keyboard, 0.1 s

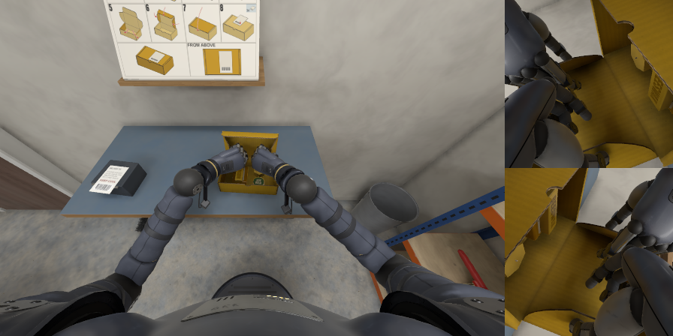R 48 450 414, 16 36 92, -98 -1 17, 26, tips 15 19 124, 15 76 126, 6 44 74, -10 40 66, -21 39 59. L -63 450 422, -2 35 94, -100 2 -3, 26, tips 16 -18 125, 15 -76 125, 6 -43 74, -10 -40 66, -22 -39 60. Base. Head 0 52. Camera 1433, 0 79 62, 100 0 0

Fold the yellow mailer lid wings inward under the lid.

R> x3 L> d1 x3 thumb -1 1 0
